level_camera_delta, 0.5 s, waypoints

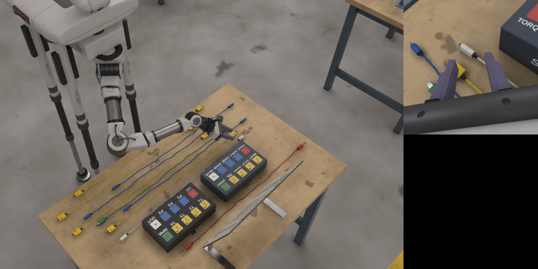R 162 1597 1323, 82 57 9, 11 1 -99, 40. Base. Camera 1649, 1 77 64, 100 -1 0

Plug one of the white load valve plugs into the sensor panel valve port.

R500530500500497500500 B500500500
